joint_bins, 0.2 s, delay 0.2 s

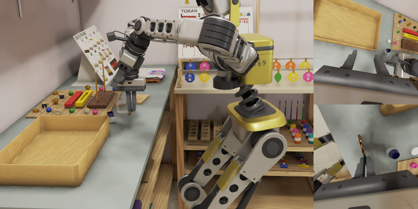R joints 97 25 -101 107 -87 80 7, 391 -52 67, 0 0 -100, 96 -27 0, 6. L joints 131 54 -114 121 -85 59 53, 452 150 234, 49 -28 -83, -29 -94 15, 51. Torso joints 320. Base. Camera 505 1539 591, -13 -94 -31, -99 14 -4

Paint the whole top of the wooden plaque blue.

128 132 131 125 134 127 147 0 120 128 134 125 145 119 136 99 128 128 128 128
